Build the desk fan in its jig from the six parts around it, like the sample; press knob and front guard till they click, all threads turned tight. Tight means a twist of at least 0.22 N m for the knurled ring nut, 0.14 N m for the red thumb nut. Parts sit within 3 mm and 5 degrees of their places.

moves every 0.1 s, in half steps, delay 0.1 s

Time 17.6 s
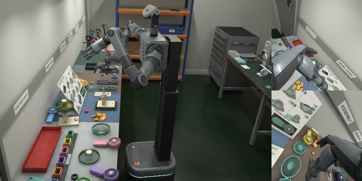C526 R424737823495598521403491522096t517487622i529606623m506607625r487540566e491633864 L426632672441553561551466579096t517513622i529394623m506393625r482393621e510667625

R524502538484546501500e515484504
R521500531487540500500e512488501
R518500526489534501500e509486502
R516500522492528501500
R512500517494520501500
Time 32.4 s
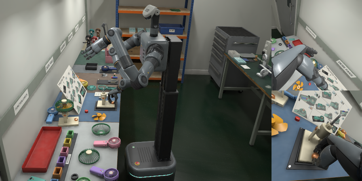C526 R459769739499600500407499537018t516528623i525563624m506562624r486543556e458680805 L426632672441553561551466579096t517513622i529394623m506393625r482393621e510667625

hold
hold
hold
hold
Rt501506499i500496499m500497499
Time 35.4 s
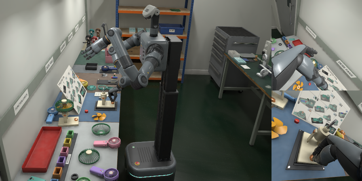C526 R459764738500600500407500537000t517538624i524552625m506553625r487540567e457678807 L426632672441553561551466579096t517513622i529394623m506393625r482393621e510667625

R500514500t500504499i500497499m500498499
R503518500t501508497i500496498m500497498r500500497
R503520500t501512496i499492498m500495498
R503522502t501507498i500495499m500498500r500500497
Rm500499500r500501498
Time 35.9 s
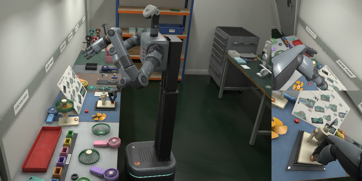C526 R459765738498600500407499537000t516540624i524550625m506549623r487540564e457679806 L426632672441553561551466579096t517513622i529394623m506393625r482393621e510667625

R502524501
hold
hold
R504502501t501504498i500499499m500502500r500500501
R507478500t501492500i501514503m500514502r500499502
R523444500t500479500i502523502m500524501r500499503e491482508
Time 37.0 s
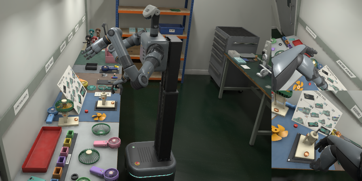C526 R468745740499600496407501536049t517515624i526579625m506580625r487540567e455675810 L426632672441552561551466579096t517513622i529394623m506393625r482393621e510667625

R415466551478492506500e505418605
R410468552478492506500
R412468549478492506500
R413468547476490505500
R412468546477490507500e550432579
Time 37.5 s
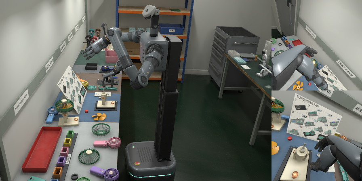C526 R445736752496597477404502528050t517514624i527580625m506580625r487540567e459655836 L426632672441553561551466579096t517513622i529394623m506393625r482393621e510667625

R410470545478492506500
R410472545478492506500
R407472545478492506500
R409472543478492506500
R410472542478492506500e530478523
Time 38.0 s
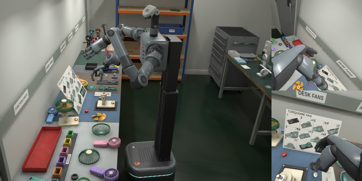C526 R423728763494591459402502520050t517514624i527580625m506580625r487540567e472641853 L426632672441553561551466579096t517513622i529394623m506393625r482393621e510667625

R410472542478492506500e522484517
R410474542479492504500e516496512
R418478538479494504500
R430482532482494504500
R448486525488496503500
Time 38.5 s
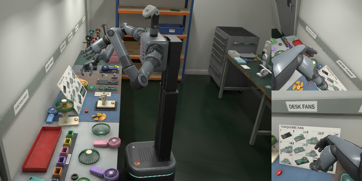C526 R399721773493581442401501513050t517514624i527580625m506580625r487540567e478638857 L426632672441553561551466579096t517513622i529394623m506393625r482393621e510667625

R464490518490496503500
R483494509
hold
hold
hold
hold
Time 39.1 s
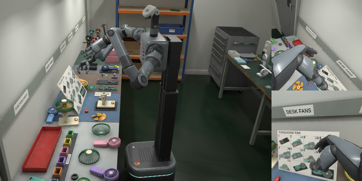C526 R391719777494577436400500510050t517514624i527580625m506580625r487540567e479642857 L426632672441553561551466579096t517513622i529394623m506393625r482393621e510667625

hold
B499500506
B497500515
B494500528
R501498496 B492500539
L506498495 B490500549
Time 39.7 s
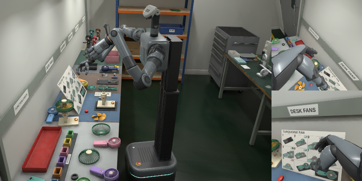C526 R391719770497577436400500505050t517514624i527580625m506580625r487540567e476642855 L431632666438553558547466581096t517513622i529394623m506393625r482393621e516667624

B489499558
R501500498 L502500497 B487499565
B486499570
R501498498 B485499574
B484499578
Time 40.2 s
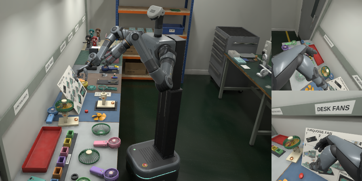C526 R396719734512577437402500482050t517514624i527580625m506580625r487540567e460642838 L459632642426553542527466590096t517513622i529394623m506393625r482393621e549667621

B483499581
B483499581
R502500501 B484499580
B485499576
B485499571
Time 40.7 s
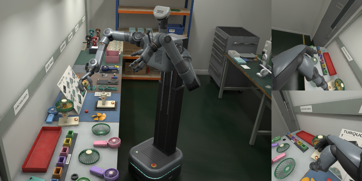C526 R413719696528577442410500456050t517514624i527580625m506580625r487540567e445642810 L498632624418553521502466594096t517513622i529394623m506393625r482393621e594667630

L499500502 B486499565
B488499558
B490499549
R499500502 L497500500 B492499538
R496502502 B494499528
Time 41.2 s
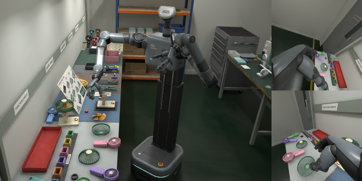C526 R437719666542577451424500435050t517514624i527580625m506580625r487540567e439642786 L537632618415552500479466592096t517513622i529394623m506393625r482393621e627667645

L494500501 B497499517
R495500504 L494500501 B499500507
hold
hold
hold
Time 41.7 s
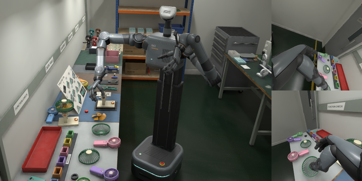C526 R441719661544577453427500432050t517514624i527580625m506580625r487540567e439642780 L543632618415553496475466590096t517513622i529394623m506393625r482393621e634667650

hold
hold
R492522491500504500500t500507500i499494500m500494500
R480546480500510500500t500513500i499489500m500488500
R470570470500516500500i499488500m500488500
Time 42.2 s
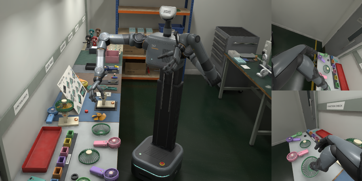C526 R440722660543577452425500433044t517517624i526577625m506577625r487540567e439644780 L544632618415553496475466591096t517513622i529394623m506393625r482393621e634667650

R465584463500518500500t501509499i500495499m500496499r500500499e512590469
R462594461500520500500t500500499i500497500m500498500r500500501
R462594461499520502500t500503499i500496499m500497499r500500499
R465584463499520502500t501514496i499490498m500490497r500500498
R469576468499518502500t500500501i500499500m500499500r500501500
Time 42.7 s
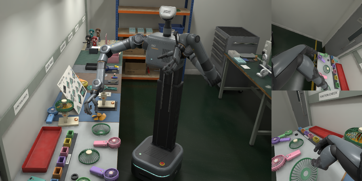C526 R430745650535576446416501446024t517527623i525567624m506567624r487540566e443667770 L543632618415553496475466590096t517513622i529394623m506393625r482393621e634667650

R475558476499514502500t501509498i500495499m500495499r500500499
R484542485500510500500t499493502i500505501m500504502r500500502
R492520491
Rt499493502r500500501
hold
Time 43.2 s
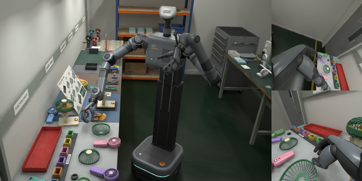C526 R425756645530576443411501454021t517529623i525566624m506566625r487540567e450681762 L543632618415553496475466590096t517513622i529394623m506393625r482393621e634667650

hold
hold
R507512488
R515526474
R522538461
R522542459
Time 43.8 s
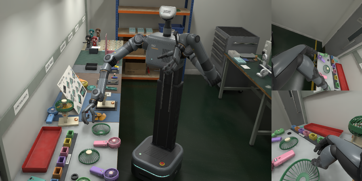C526 R427759643530576443411501454024t516526624i525567624m506567625r487540567e453683759 L543632618415553496475466591096t517513622i529394623m506393625r482393621e634667650

R518540466
R511534479
R506526489
R504522495
R503514500
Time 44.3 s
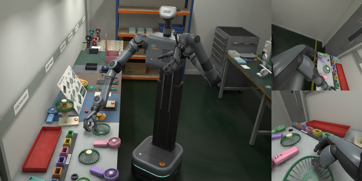C526 R431769635530576443411501454024t516526624i525567624m506567625r487540567e464692748 L543632618415553496475466590096t517513622i529394623m506393625r482393621e634667650

hold
hold
hold
Rt500507500i500496500m500495500
hold
Ri500496500m500495500
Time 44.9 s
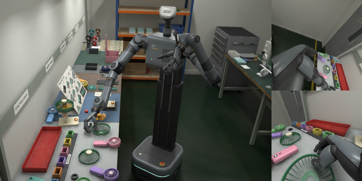C526 R431771635530576443411501454022t516527624i525567625m506566625r487540567e466694747 L543632618415553496475466591096t517513622i529394623m506393625r482393621e634667650

Rt500506500i500495500m500494500
Rt500505500m500495500
Rt500505500i500495500m500494500
Rt500506500i500495500m500494500
Rt500506500i500495500m500494500
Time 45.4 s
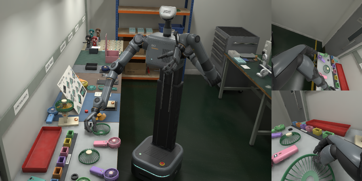C526 R431771635530576443411501454005t516537624i525560625m506557625r487540567e466694747 L543632618415553496475466590096t517513622i529394623m506393625r482393621e634667650

Rt500503500i500495500
Rt500504499i500499500m500498499
Rt502515494i500494497m500493496r500500498
Rt504527488i499489495m500488493r500500497
Rt505533483i499484493m500484490
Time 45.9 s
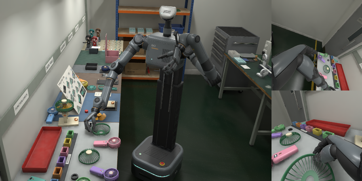C526 R431771635530576443411501454000t516539625i524556625m506554626r487540567e466694747 L543632618415553496475466591096t517513622i529394623m506393625r482393621e634667650

Rr500500497
Ri499483493r500500497
Rt504530485
R500496500r500500497
R498478499
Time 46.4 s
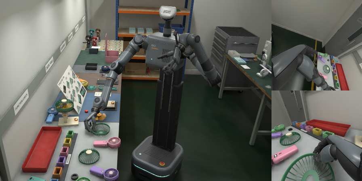C526 R431771635530576443411501454000t516542623i524556625m506553625r487541561e466694747 L543632618415553496475466591096t517513622i529394623m506393625r482393621e634667650

R499460504e453464522
R498448529499498502500r500501497e433450547
R496444558500494500500e430442572
R494440576501492498500
R495442585501492498500
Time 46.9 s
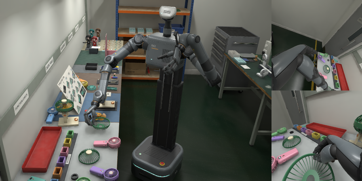C526 R430759643531577443412500452000t516542623i524556625m506553625r487541557e453684757 L543632617415553497475466590096t517513622i529394623m506393625r482393621e634667650

R496444588500492500500t505530485r500501499
R499444587500492500500
R500444586500492500500
R499444587498492499500
R499444587498492499500
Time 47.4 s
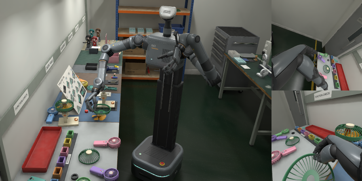C526 R430745664533577445415500448000t516542623i524556625m506553625r486542556e444668781 L543632618415553497475466591096t517513622i529394623m506393625r482393621e634667650

R499444587501492498500
R499444587501492498500
R498446584498492499500
R498450582498492499500
R497454579500492500500
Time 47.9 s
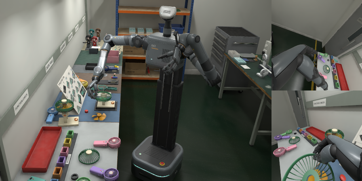C526 R430729689537577448419500442000t516542623i524556625m506553625r486542556e447653804 L543632618415553497475466591096t517513622i529394623m506393625r482393621e634667650

R497458579500492500500
R496462578500492500500
R495468582498492499500
R493476591498492499500
R491486597500492500500
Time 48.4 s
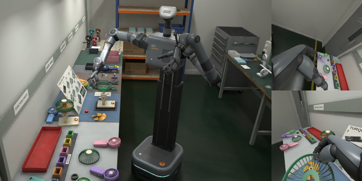C526 R429720708541577450422500437000t516542623i524556625m506553625r486542556e457645821 L543632618415553497475466591096t517513622i529394623m506393625r482393621e634667650

R490498588500492500500
R491508574500494500500
R493514555500496500500
R494512534
R496506515500498500500
